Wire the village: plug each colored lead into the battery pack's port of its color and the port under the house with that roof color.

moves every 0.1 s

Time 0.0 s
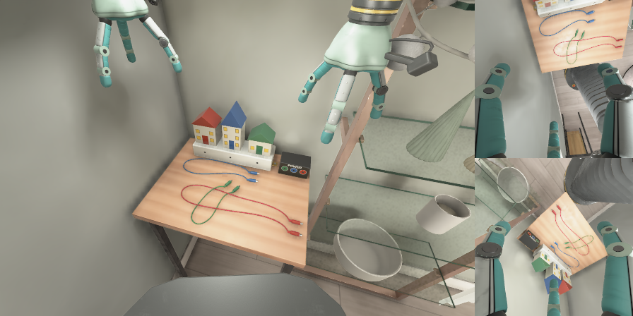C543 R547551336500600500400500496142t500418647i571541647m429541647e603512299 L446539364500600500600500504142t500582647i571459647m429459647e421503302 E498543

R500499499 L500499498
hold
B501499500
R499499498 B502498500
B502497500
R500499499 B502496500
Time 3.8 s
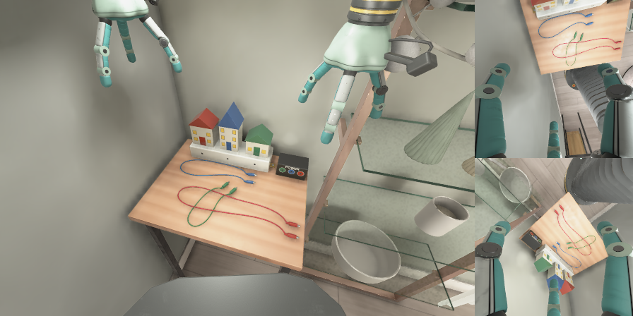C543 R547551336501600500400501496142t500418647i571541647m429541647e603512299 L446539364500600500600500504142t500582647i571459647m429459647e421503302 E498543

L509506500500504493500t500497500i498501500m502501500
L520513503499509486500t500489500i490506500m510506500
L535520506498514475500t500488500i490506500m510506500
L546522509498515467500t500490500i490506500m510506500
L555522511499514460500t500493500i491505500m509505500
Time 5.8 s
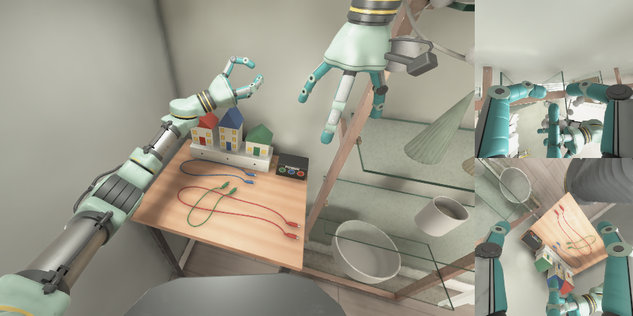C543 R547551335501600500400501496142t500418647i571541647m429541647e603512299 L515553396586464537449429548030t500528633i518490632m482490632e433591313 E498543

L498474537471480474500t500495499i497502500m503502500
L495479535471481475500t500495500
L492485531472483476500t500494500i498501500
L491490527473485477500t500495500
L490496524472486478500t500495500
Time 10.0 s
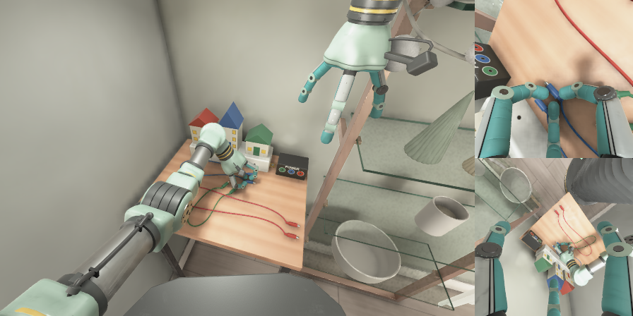C543 R547551336501600500400501496142t500418647i571541647m429541647e603512299 L510649377552586496452525416019t500517633i515491633m485491633e462594311 E498543

L499508497
L499506497
hold
hold
hold
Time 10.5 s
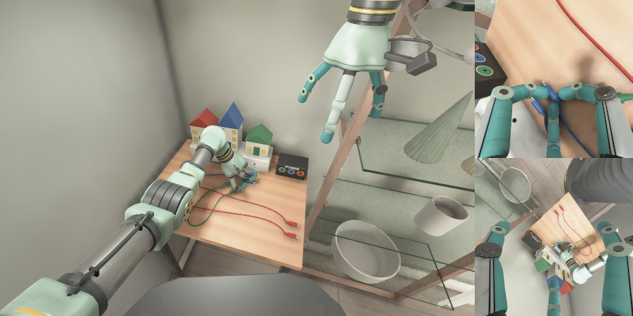C543 R547551336501600500400501496142t500418647i571541647m429541647e603512300 L510651378552586497452526416018t500517632i515491633m486491632e462593312 E498543

Lt500496501i496502500m502502501
L499502496i496503500m503503501
L499500496t500496501i496503500
L499498496500500500500t500496500i501500500m504503500
L498494496t500495500i501499500m501500500
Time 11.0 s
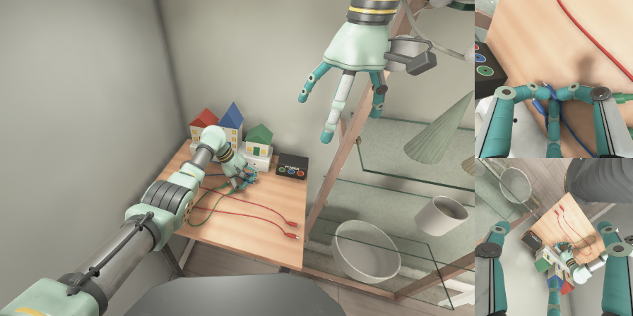C543 R547551336501600500400501496142t500418647i571541647m429541647e603512299 L510651378552586497452526416012t500513633i513493633m488493633e462593311 E498543

L498490496t500499498i497501498m503502497
L499483497t500497497i493504497m506504496
L499479497i494503498m505504497
L499477497t500497498i497502499
L498478497i498501499
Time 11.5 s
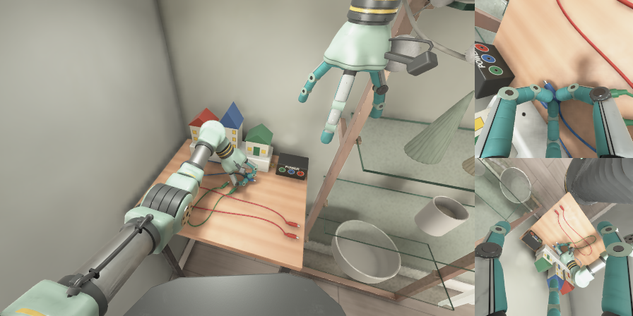C543 R547551336501600500400501496142t500418647i571541647m429541647e603512299 L510645377551586497452526416007t500512633i509495630m490493633e461595310 E498543

L499483497t500496498i498501499m505504496
Lt500498499i499501500m503503498
Lm502502498
Lm503503498
Lt500497498m504503497
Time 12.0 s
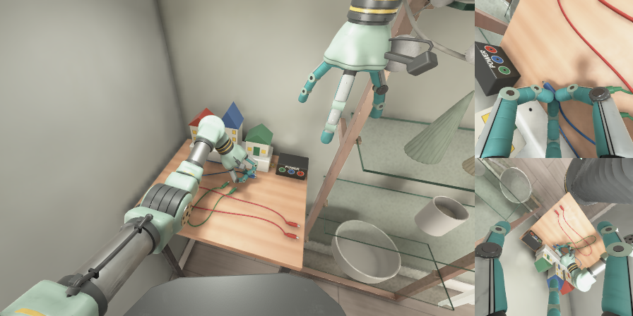C543 R547551336501600500400501496142t500418647i571541647m429541647e603512299 L510641377552586497452526416004t500511632i508495630m491494633e461595310 E498543

Li498501499
Lm504504497
L499498497
L498497496
L498497495
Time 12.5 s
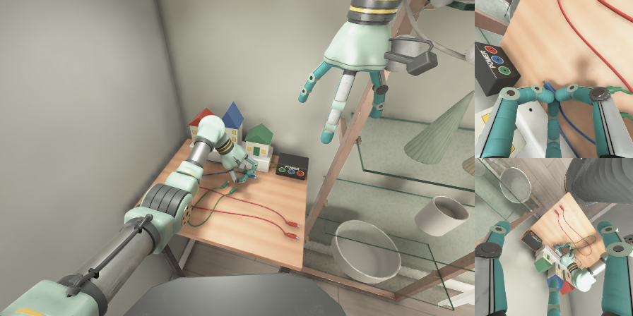C543 R547551336501600500400501496142t500418647i571541647m429541647e603512299 L510641377552586497452526416004t500511632i507496630m491494633e461595310 E498543

L498497496
hold
Lt500497499i501500501
Lm502503498
L499497498i500500501m503503498
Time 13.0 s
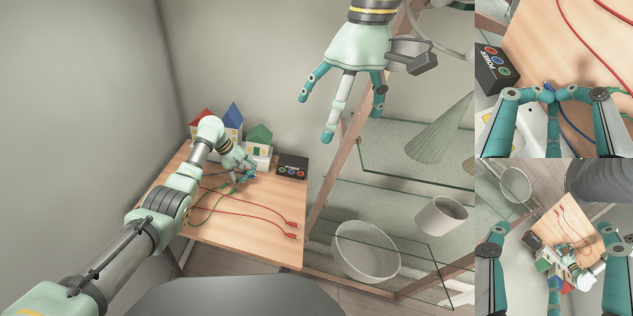C543 R547551336501600500400501496142t500418647i571541647m429541647e603512299 L510641376552586497452526416003t500511633i507496630m492494633e461596310 E498543

L499493498499495502500t500496497i499501499m505504496
L499489499496489504500t500495497i497502499m507505495
L499488500494480508500t500494496i496502497m508506493
L499488501493473510500t500495497i497501499m506506495
L496491502494468511500t500494497i497502498m508507494
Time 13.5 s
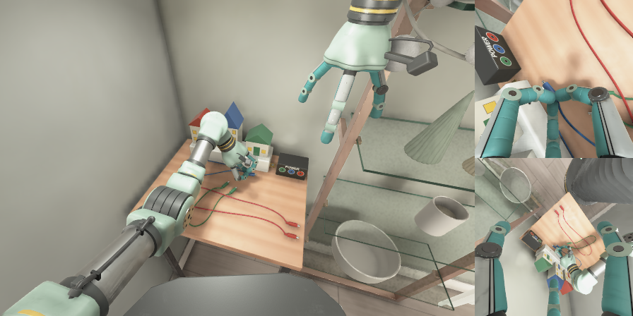C543 R547551336501600500400501496142t500418647i571541647m429541647e603512299 L509638377545589501468517407002t500510632i506497630m492493633e463596309 E498543

L494493503495465510500t500493496i496502497m508507493
L489495504498464508500
L484496504502464507500i495503497m509508493
L477497504506464504500
L472498504509465502500
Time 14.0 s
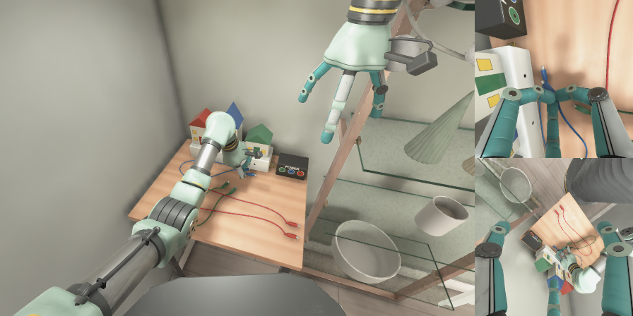C543 R547551336501600500400501496142t500418647i571541647m429541647e603512299 L504637380528594520518515403001t500509633i505497630m492493633e464602305 E498543

L468501504512465498500
L466503505514467496500t500492495m509508492
L466507506516469492500
L469508509518472490500i494503496m510508492e476532474
L477512514515479491500i495503496m509508492
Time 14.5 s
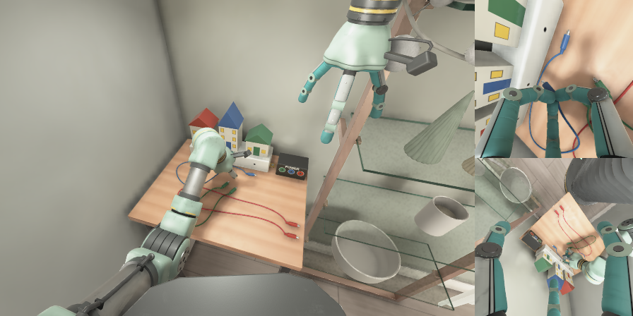C543 R547551336501600500400501496142t500418647i571541647m429541647e603512299 L490639384518585550563529428001t500509633i505497630m492493634e458618294 E498543

L486512519510487494500
L494509516505494497500
hold
hold
hold
